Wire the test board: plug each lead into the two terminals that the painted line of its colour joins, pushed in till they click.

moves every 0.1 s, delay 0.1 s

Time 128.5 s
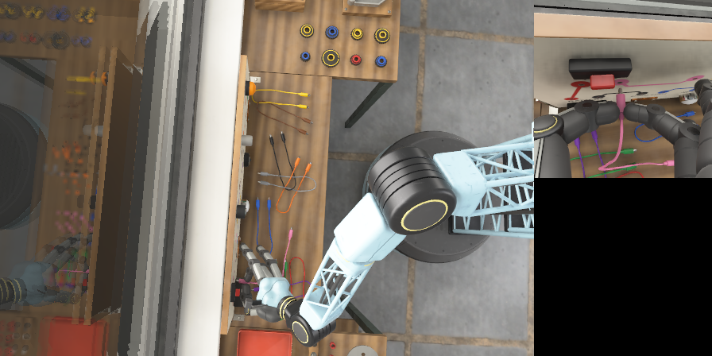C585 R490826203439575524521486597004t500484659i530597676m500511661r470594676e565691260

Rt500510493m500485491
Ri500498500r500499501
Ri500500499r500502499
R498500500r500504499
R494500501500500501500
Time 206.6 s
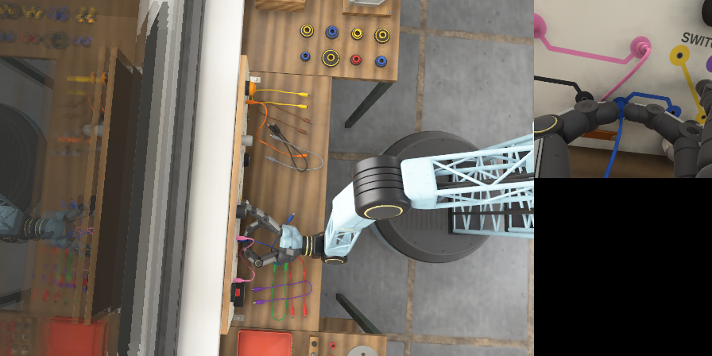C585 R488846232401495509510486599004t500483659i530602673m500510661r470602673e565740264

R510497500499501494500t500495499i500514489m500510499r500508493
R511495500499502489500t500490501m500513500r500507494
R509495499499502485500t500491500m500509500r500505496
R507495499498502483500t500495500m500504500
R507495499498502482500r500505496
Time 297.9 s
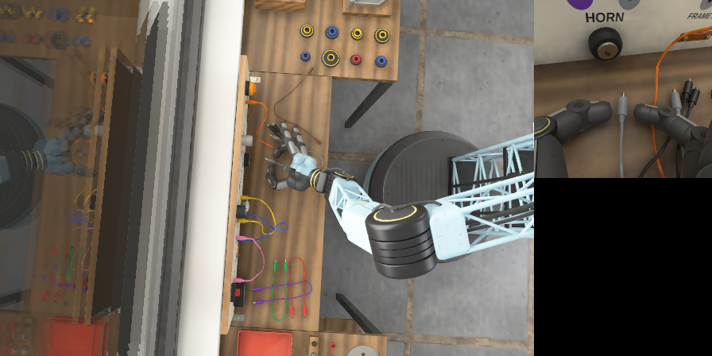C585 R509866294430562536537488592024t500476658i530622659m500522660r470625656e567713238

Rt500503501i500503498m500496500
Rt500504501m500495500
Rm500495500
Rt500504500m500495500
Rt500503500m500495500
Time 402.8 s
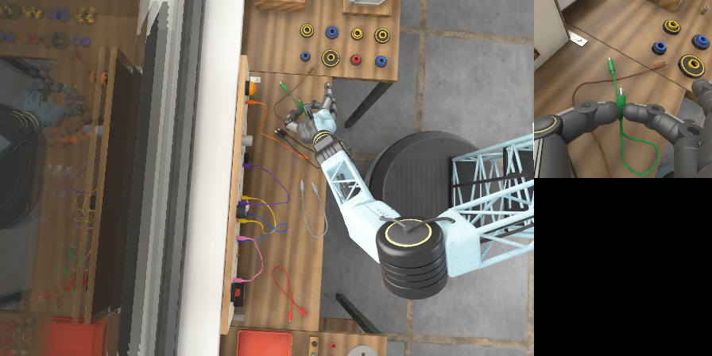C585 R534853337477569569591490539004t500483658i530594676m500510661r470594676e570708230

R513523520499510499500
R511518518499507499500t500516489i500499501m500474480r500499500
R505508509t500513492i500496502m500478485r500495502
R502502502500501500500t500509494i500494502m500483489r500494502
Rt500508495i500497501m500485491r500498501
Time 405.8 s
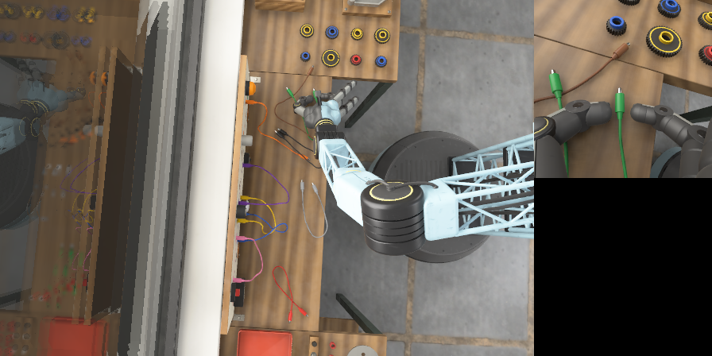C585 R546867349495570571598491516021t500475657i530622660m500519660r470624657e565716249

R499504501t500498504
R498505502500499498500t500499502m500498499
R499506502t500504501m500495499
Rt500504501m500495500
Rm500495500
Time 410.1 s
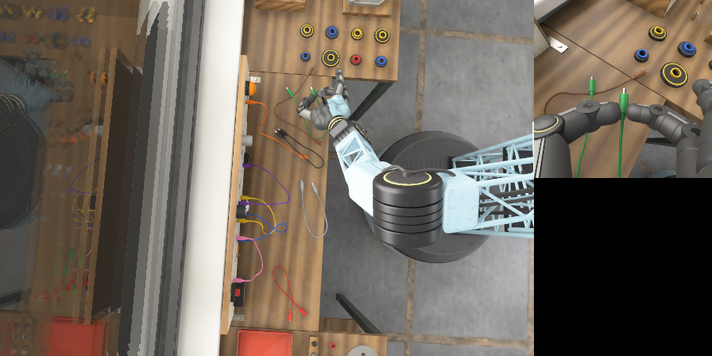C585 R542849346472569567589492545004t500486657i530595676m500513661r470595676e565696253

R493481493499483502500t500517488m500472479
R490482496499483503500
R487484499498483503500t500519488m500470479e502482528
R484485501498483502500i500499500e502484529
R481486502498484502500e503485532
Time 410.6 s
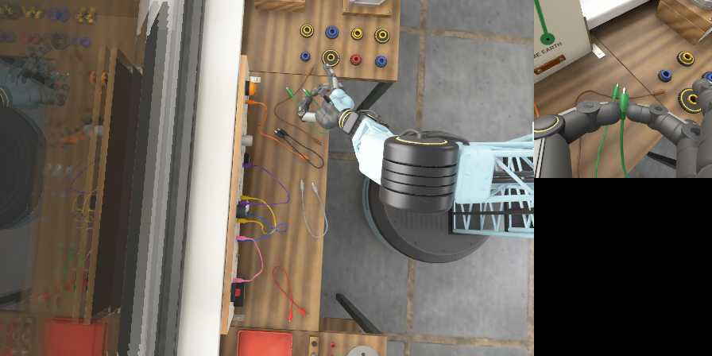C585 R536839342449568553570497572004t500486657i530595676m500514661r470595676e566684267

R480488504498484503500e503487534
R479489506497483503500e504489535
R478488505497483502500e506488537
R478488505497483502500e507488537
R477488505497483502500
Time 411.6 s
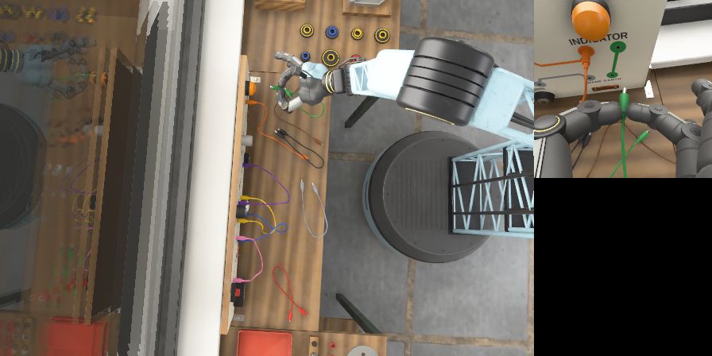C585 R512827344427568507518509598004t500487658i530594677m500514662r470595676e572671300

R472497506495488494500
R474497507496491494500
R476497505498494496500e504502514
R485498502
Rt500517488m500471478r500499501
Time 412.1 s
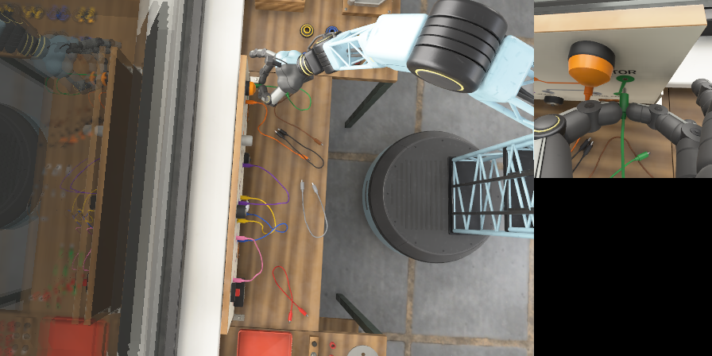C585 R499826346434574491503515599004t500487658i530594677m500514662r470595676e576670314

R500500501t500514491i500497501m500475483r500496502
Rt500511493i500494502m500480487r500493503
Rt500508494i500496502m500484490r500496502
Ri500500501r500500501
Ri500503499r500503499
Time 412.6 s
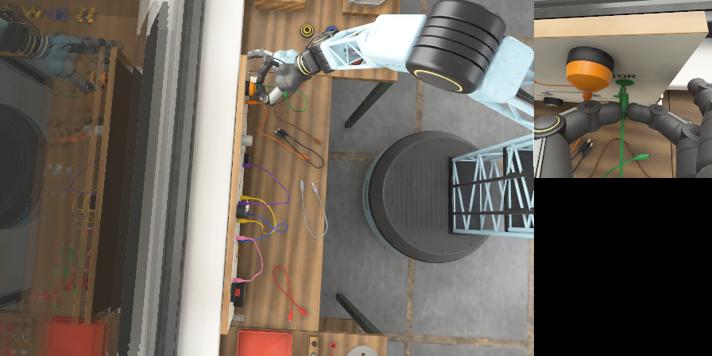C585 R498826346434574491503515599004t500486658i530590678m500514662r470590678e576670314

R502498501500500501500
R504497501501501504500
R507495502502502506500i500502499r500502499
R509494503502502507500t500510494m500483490
R508491505503502508500t500509495m500485491
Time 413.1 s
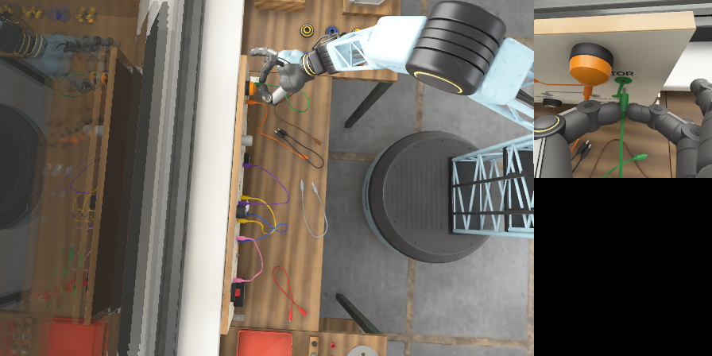C585 R500824347429570493504513599004t500486658i530593677m500513661r470593677e576670313

R506488507503502508500t500510494m500483490
R505483509503502510500t500509494m500484490
R506478511503502512500t500511493m500482488
R508474513504503514500t500510494m500483490e502498503
R508472514504503516500t500511492m500480487e501501504
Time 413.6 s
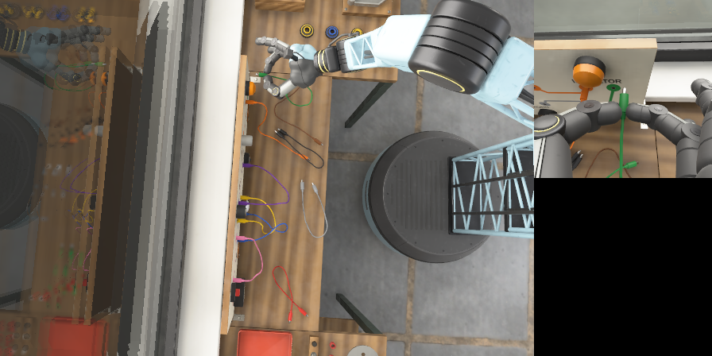C585 R503815352418557500505508600004t500486658i530594677m500513661r470594677e577668313

R507472515504503516500t500513491m500477485e503500509
R506470519504503515500t500515490m500475483e505499513
R503467524504502513500t500517488m500472480e507496514
R501466526503501512500t500518487m500470478e509494515
R499467526502501510500e509494514
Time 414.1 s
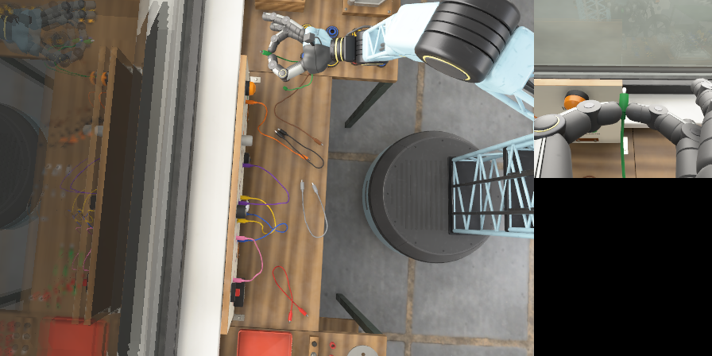C585 R506798362406534507509502600004t500486658i530594677m500514661r470594677e579667317

R499468526502501510500
R498472523502501508500t500517488m500472480
R499478519502501507500t500514491i500499500m500476484r500499500
R499482516501501505500t500513491m500477485
R499485516501501503500t500510493i500498501m500482488r500498501
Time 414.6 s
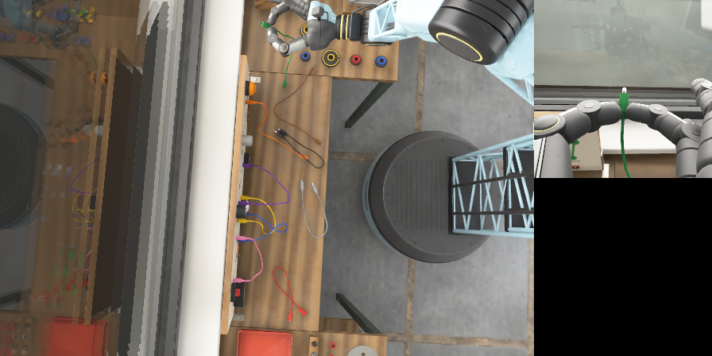C585 R505783374402520510510500599004t500486658i530593677m500513661r470593677e583663324

R499492515t500509495i500499500m500485491
R499504510500500500500i500501500r500501500
R499514501499500498500
R499518489499500496500t500509494r500502499e493507492
R501517478500500495500
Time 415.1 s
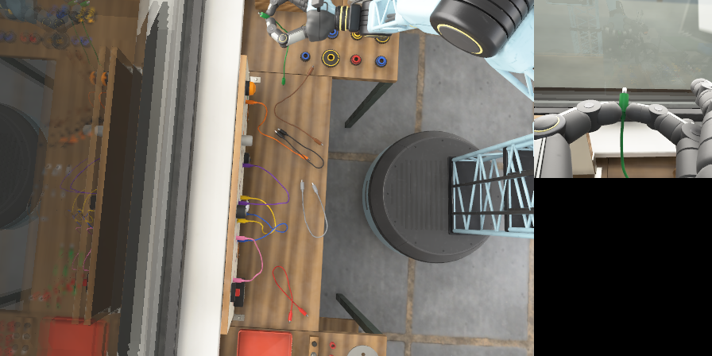C585 R504784378403520510510501599004t500486658i530594677m500513661r470593677e584664327

R501514472500500494500
R502515472499500492500
R503521473499499490500
R503526473499498489500e492500482
R503529474498497488500t500510494i500501499m500483490e492501483
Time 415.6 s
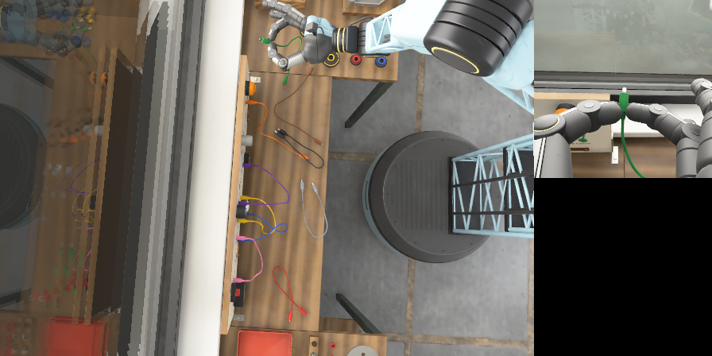C585 R506794365406533509510500600004t500486658i530594677m500513661r470594677e581663319

R503529477498497486500e494501485
R502529479497497486500t500512492m500480487e495500487
R500528481496497486500t500513491m500478485e496500490
R498528483495498485500t500515490m500475483e497501493
R497526486494498485500t500517488m500472480e499501497
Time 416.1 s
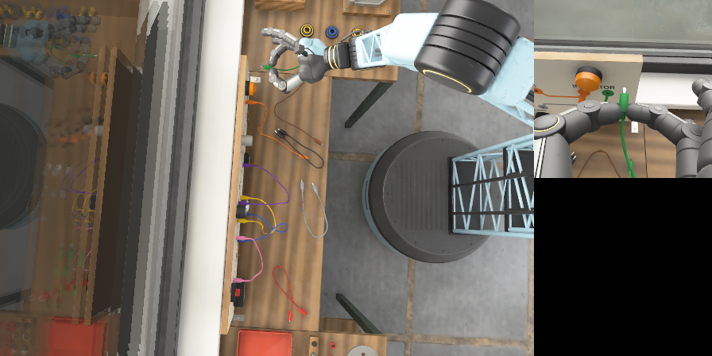C585 R507810353416555502505504600004t500486658i530594676m500513661r470594677e578665312

R496524487494498485500t500518487m500470478
R494523489494497486500
R489521490494497488500
R485516494496498492500
R483510498
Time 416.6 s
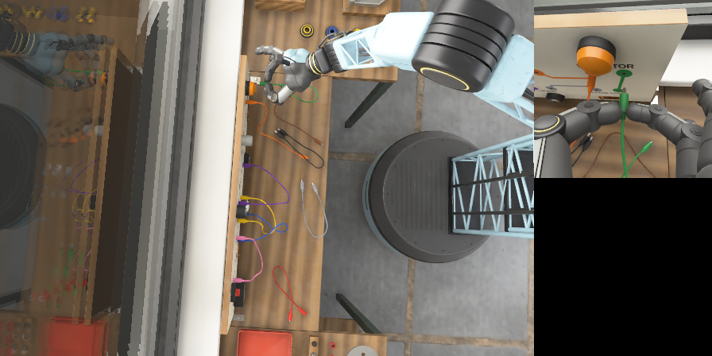C585 R503823346432573492503514599004t500486658i530595676m500514661r470594677e577667314

R486505500500500498500
R493501500t500517488i500499501m500472480
Rt500514491i500496502m500477485r500497501
Rt500511493i500494503m500482489r500494502
Rt500509494i500497501m500485491r500497501
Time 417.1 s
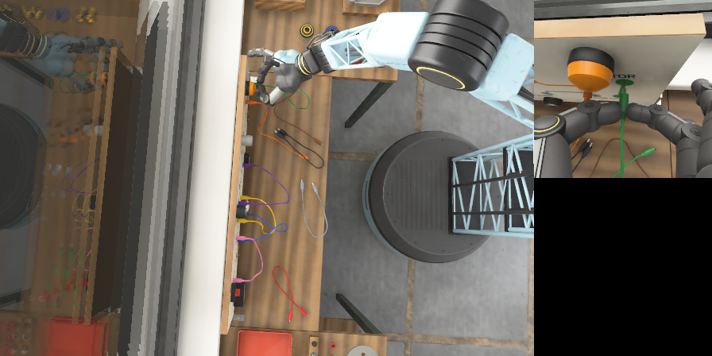C585 R499825346434574491503514599004t500486658i530593677m500513661r470593677e577670315

Ri500501500r500501500
Ri500503499r500503499
R506504499502500502500
R514511497506499504500e491510485
R517520495510499503500t500510493i500501499m500483490r500502499e485518475
R512527493512499502500e481524465
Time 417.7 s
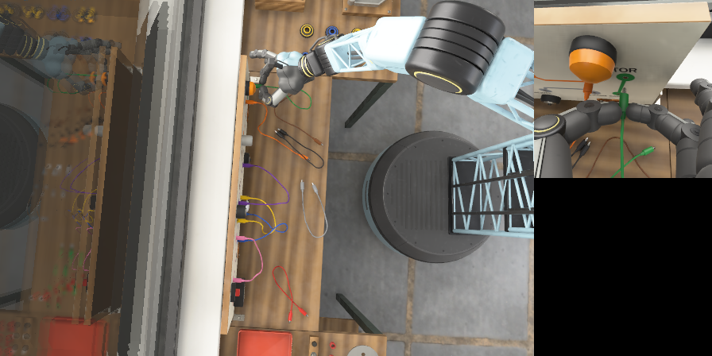C585 R501827346432573494502511599004t500486658i530593677m500513661r470593677e575671312

R503533490513500499500t500512492i500501499m500481488
R495536488513502496500t500513491m500478486
R488529490511502496500t500515489i500501500m500475483
R484518494507502497500t500517489m500471479
R487508498t500519488m500469477
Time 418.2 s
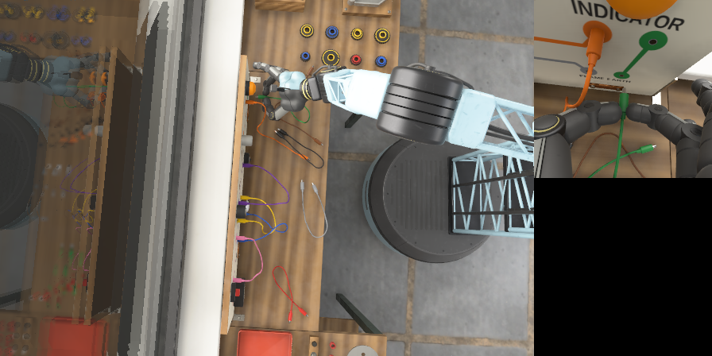C585 R502843341434574509502489599004t500486658i530594676m500513661r470594676e566686293

hold
Rt500517489i500499500m500471479r500499500
R500499500501500500500t500514491i500496501m500475483r500496502
Rt500511493i500494502m500480487r500494502
Rt500509495i500497501m500483490r500497501
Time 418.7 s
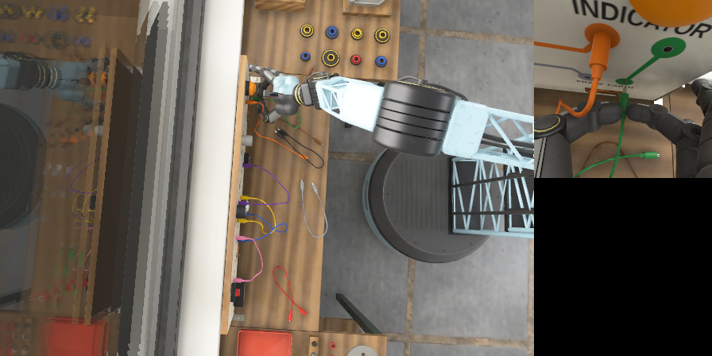C585 R498845341435575512503486599004t500487658i530593677m500514662r470593677e565688290

Ri500501500r500501500
R499500499t500512493i500502499m500479487r500504499
R495501498500502501500t500510494i500501500m500482489r500502499
R492501498i500501500m500483490r500501499
R493500499500502500500t500511493i500501500m500481488r500501499e499502494
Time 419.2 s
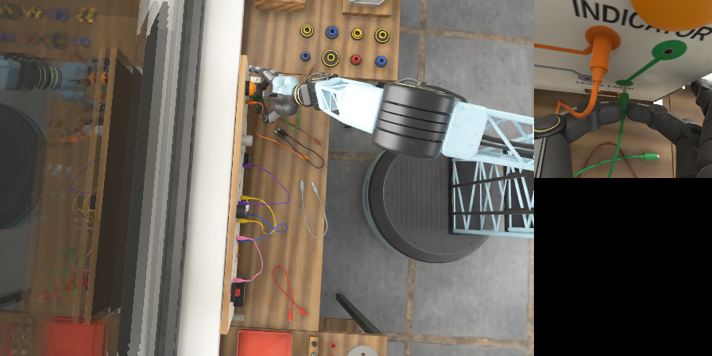C585 R497845341434574513504486599004t500486658i530593677m500513662r470593677e565689289

R495498500500501501500t500513492m500478486r500502499e499502494
R498499500501499505500t500514490m500475483
R499500500501499509500t500516489m500472481
R500501499501499512500t500518487m500470478
R500500499501499514500t500519487m500469477
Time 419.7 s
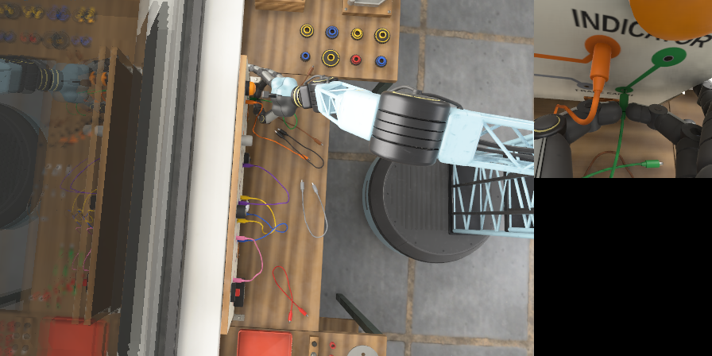C585 R496845340430570514506486599004t500486658i530595676m500513662r470594676e564692287

R500500500501499515500t500517488m500471479
R500501500502499515500t500516489i500498501m500474482e497526500
R500501500502499515500
R500502500501499515500t500517488i500499500m500471480
R500502500501499515500t500519487m500469477
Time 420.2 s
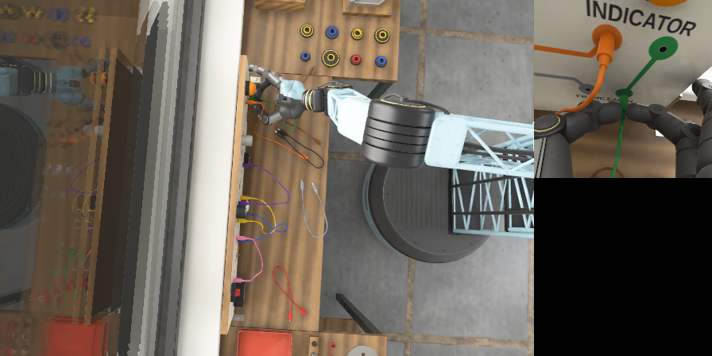C585 R496845340416552514507486599004t500486659i530595676m500513661r470594676e563704287

R500502500501499515500t500519486m500468476
R500501500501499515500i500501500e501532506
R499501500502499515500
R499502500502499516500
R499503501501499516500
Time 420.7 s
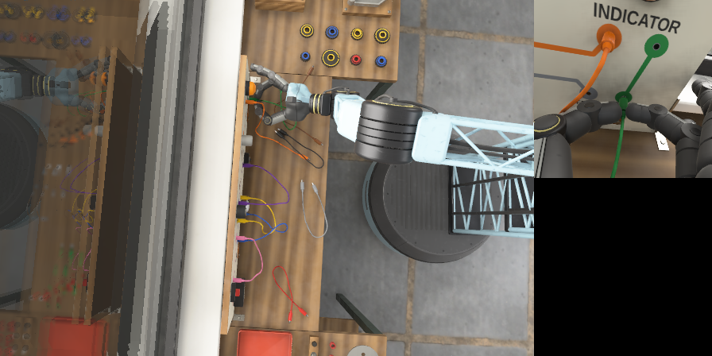C585 R496845340404525513510486598004t500486659i530595676m500513661r470594676e563719291

R499502501501499515500
R499501500502499514500
R499501501502499513500
R498501501501498510500
R498501500500499506500t500518488i500499500m500471479
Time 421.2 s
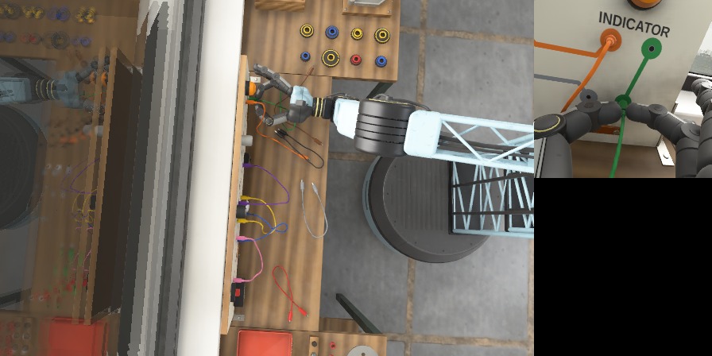C585 R496845340401500512512486598004t500486659i530595677m500513661r470594676e566736296

R498500500t500519487m500469477e501506499
Rt500520486e499501496
Ri500501500
hold
R497500501
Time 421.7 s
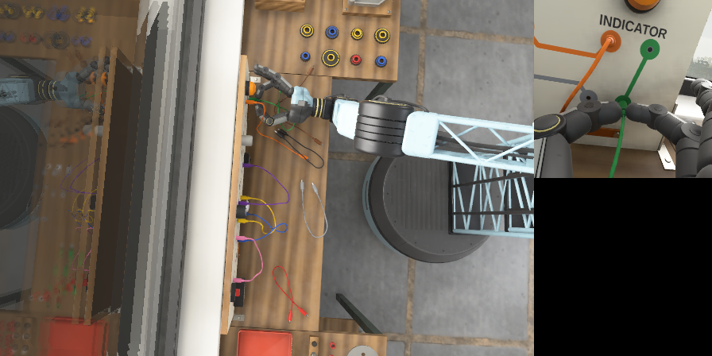C585 R496845340401495511511486598004t500486659i530594677m500513661r470594676e567740296

R494500501
R491500502
R489500503
R488500503
hold
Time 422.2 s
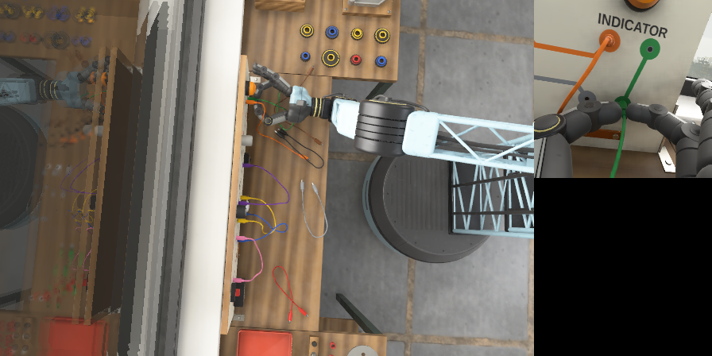C585 R495846341401495511511486598004t500486658i530595677m500513661r470594676e567740297

hold
R495499501t500519487i500501499m500469478r500502500
R498499500500501501500t500512492i500510494m500478486r500511495
R500499499t500501497i500523486m500494495r500517491
R501499499499500500500t500499499i500522486m500499498r500522486
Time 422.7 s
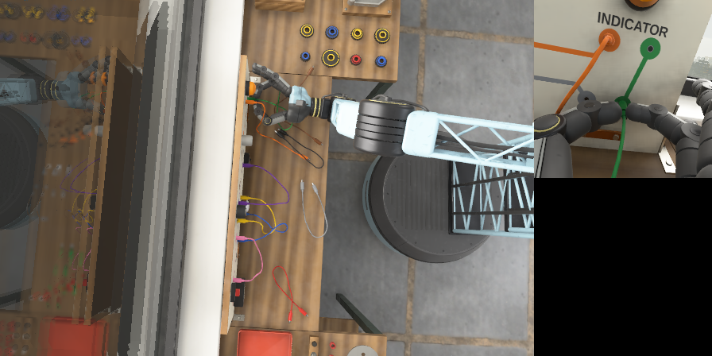C585 R495846341401494511512486598004t500486659i530596675m500513661r470597675e567740297

R505497499499500497500t500496499i500516489m500503498r500519486
R510496499499501494500t500491500i500511492m500508499r500514489
R511496498499501489500t500489500m500511500r500509493
R509497498498502485500t500492500i500505496m500508500r500504497
R507495499498502483500t500496500m500504501r500502499
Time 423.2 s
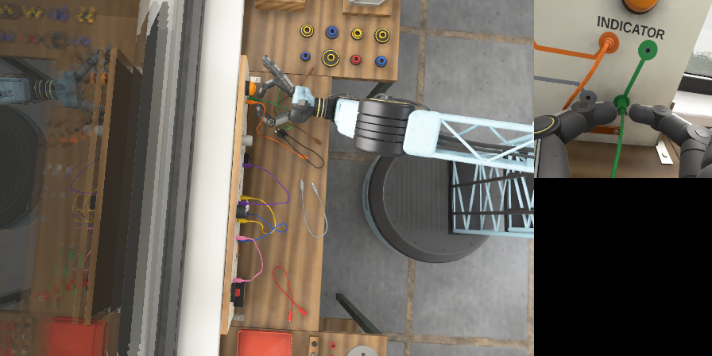C585 R498845340401502512512487598017t500479658i530623658m500519659r470623658e565733296

R507495499498502482500e494457484
R508495500498502481500i500502498
R507495498498503481500
R507495499498503482500
R507495499498502482500
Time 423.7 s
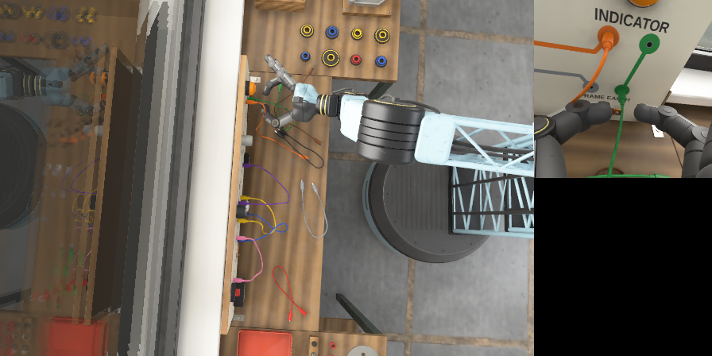C585 R502843340407534516512487598025t500475658i530623659m500523660r470625657e563711289

R507496500498502485500
R505497500498502488500e502475493
R502499500499501493500
R500499499
hold
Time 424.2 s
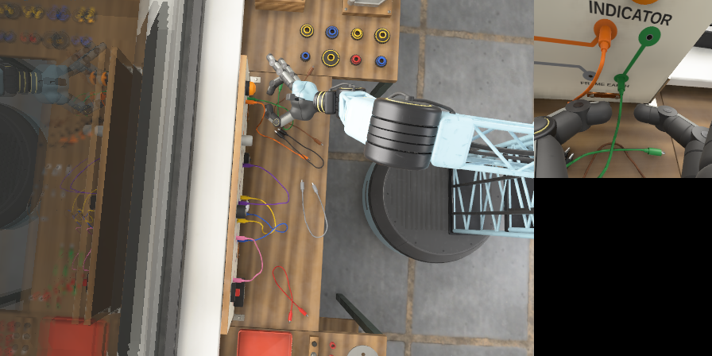C585 R505842340418554517512487598025t500475658i530623659m500523660r470625657e563697285

hold
R506497504500505499500
R512495509500511499500
R516492511499515499500
R518492512499517499500e501488488
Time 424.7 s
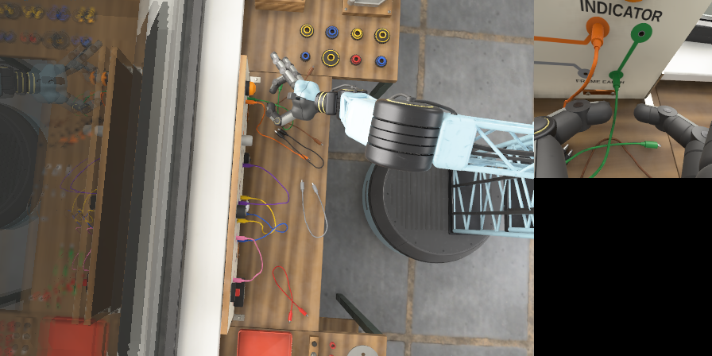C585 R507841341420555521517487598025t500475658i530623659m500523660r470625657e564694284

R518493513500517499500e501488486
R517494513500518498500e501490486
R513497512499518498500e501492486
R509500511499518498500e500498483
R506504511500518498500
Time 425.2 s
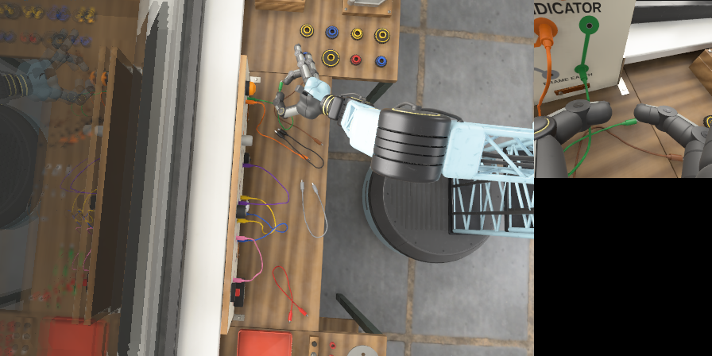C585 R516838348432558545548488587025t500475658i530623659m500523660r470625657e564689279

R503505510500518498500
R503506510500518499500
R503506510499518499500
R503506509499518498500
R503505509499518498500
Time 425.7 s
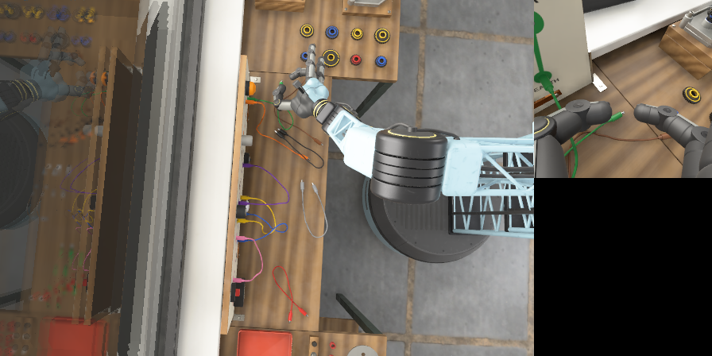C585 R519840354451560563573488568025t500475658i530623659m500523660r470625657e564691270

R503505509500517499500e499519470
R502505508500516499500e500521469
R501505508499515499500e500518479
R501505507499514500500e499511497
R501504508499514500500e498502515
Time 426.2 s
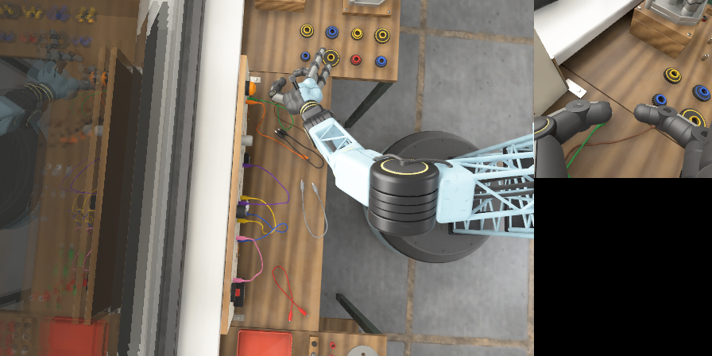C585 R521843359473562573589488544025t500475658i530623659m500523660r470625657e564699258

R502507509499516499500e497498536
R502510508499516499500e498497547
R499521506499513499500
R496532502499509500500
R493537496
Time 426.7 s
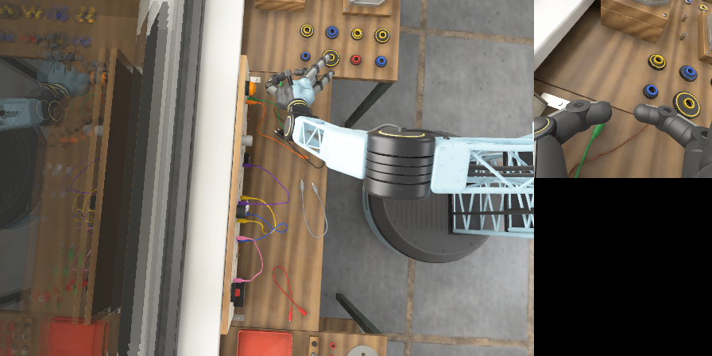C585 R522849363493564577597488519025t500475658i530623659m500523660r470625657e563701274

R491534492
R490524488
R491514487
R494506492
R498502497
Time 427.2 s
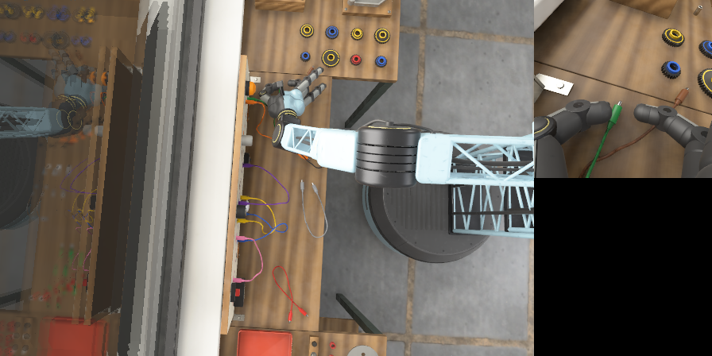C585 R517863358496564577598488515025t500475658i530623659m500523660r470625657e562715278

hold
hold
R499502499499502500500
R499504499499505500500
R499505500499506500500
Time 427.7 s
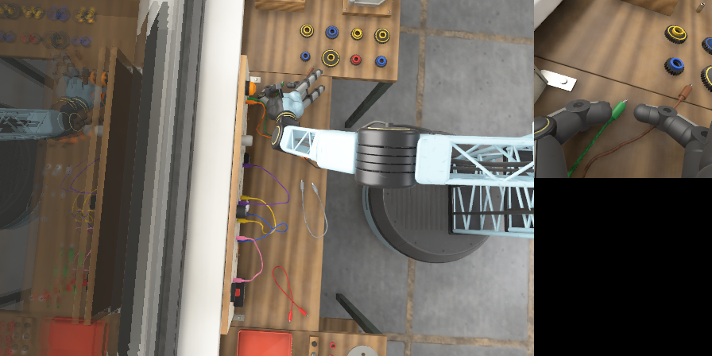C585 R517864357496564576598488515025t500475658i530623659m500523660r470625657e562716278

R498505500500505500500
R498505499500505500500t500501500
R499505500500505500500
hold
hold
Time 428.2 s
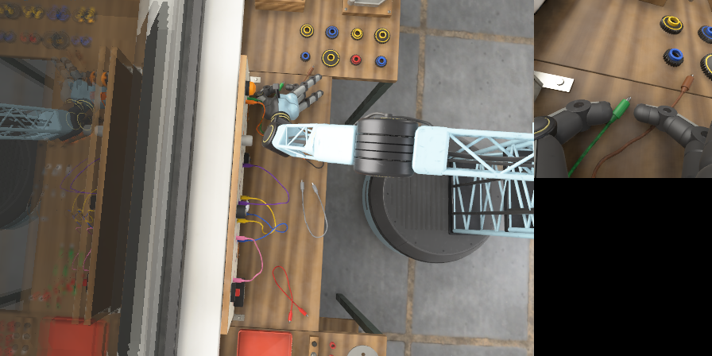C585 R516867357504565576599488505024t500476657i530623659m500523660r470625656e562719283

Rt500500501i500502498m500498500
Rt500504501m500495500
Rm500495500
Rm500495500
Rt500503501m500495500
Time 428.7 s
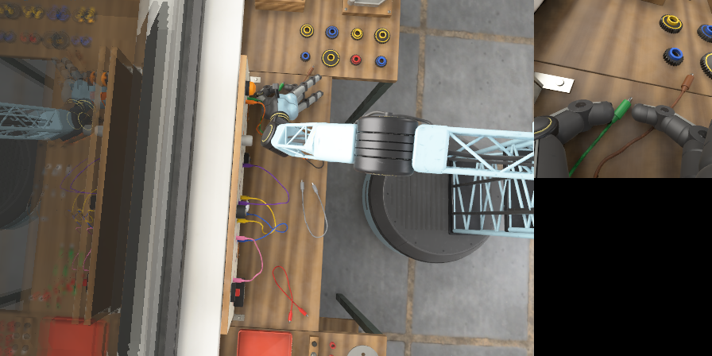C585 R516867357504565576599488505018t500478657i530622660m500520660r470626656e562719284

Rt500503501m500495500
Rm500495500
R501503500t500504500m500494500
Rt500502498m500494497r500498501
Rt500503498i500501499m500494497r500497503
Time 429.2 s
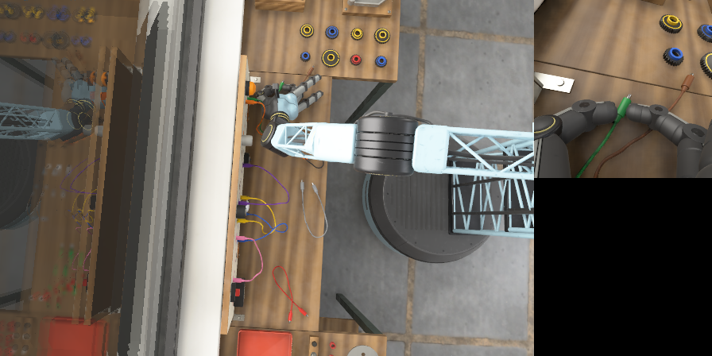C585 R516867357504565576599488504010t500481658i530622660m500514661r470626656e562719284

R502501500t500503499i500500499m500495497r500495504
R506494499i500499500m500495498r500493506
R511486499500500501500t500503499m500495497r500494505
R513482499t500504498i500502499m500493497r500494505e498478489
R514484499t500505498i500503498m500493496r500494504
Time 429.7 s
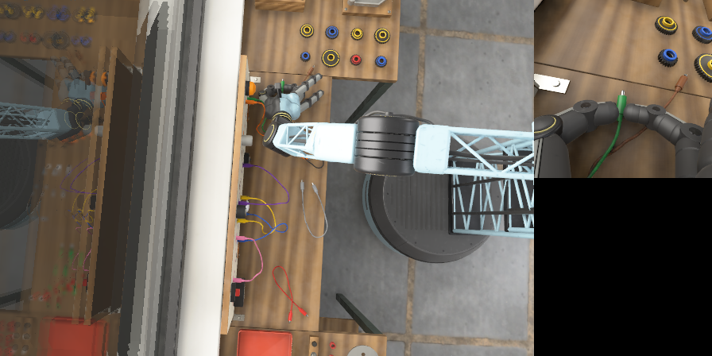C585 R518864357504565576599488504005t500483658i530616664m500511660r470620661e562716283

R509491499i500501499m500492496r500493505
Rt500506497i500497502m500491495r500492505
Rt500507497i500496503m500490495r500493505
Ri500498501m500489494r500493504
R501498500t500508496i500500499m500488493r500494504
